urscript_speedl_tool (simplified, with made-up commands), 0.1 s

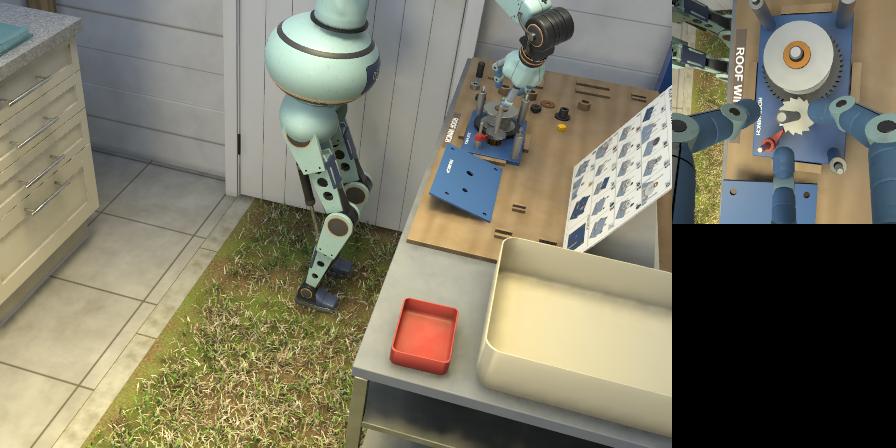R 466 745 1581, -5 84 54, 68 43 -59, 41, tips 0 -28 147, 25 14 147, -25 14 147. Base. Camera 1755, 5 59 80, 100 -8 0

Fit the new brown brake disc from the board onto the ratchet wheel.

speedl(in_tool([0.139, -0.026, 0.012, -0.47, -0.50, -0.52]), a=5)
rq_move(180)
set_thumb([0.000, 0.000, 0.000])
set_index([0.000, 0.000, 0.000])
set_middle([0.000, 0.000, 0.000])
set_base([0.000, 0.000, 0.00])
